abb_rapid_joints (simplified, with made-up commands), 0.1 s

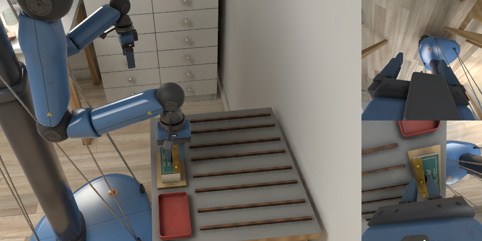R joints 13 -18 125 0 -108 -91, 311 -270 65, 0 0 -100, -98 22 0, 28. L joints 18 -21 133 0 -111 -18, 281 280 90, 0 0 -100, 0 -100 0, 94. Torso joints 720. Base. Camera 143 -1017 880, 19 73 -66, 95 -29 -5
T_ROB_R: MoveAbsJ [13.3,-17.7,125.4,0.0,-108.0,-90.6], v10, fine, tool0;
T_ROB_R: g_MoveTo 27.8;
T_ROB_L: MoveAbsJ [17.8,-21.5,132.8,0.0,-111.3,-17.8], v10, fine, tool0;
T_ROB_L: g_MoveTo 94.0;
Set_torso [719.7];
Set_base [0.0,0.0,0.0];

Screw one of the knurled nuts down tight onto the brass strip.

T_ROB_R: MoveAbsJ [11.9,-17.4,127.7,0.0,-110.5,-89.2], v100, fine, tool0;
Set_base [0.1,0.0,0.0];
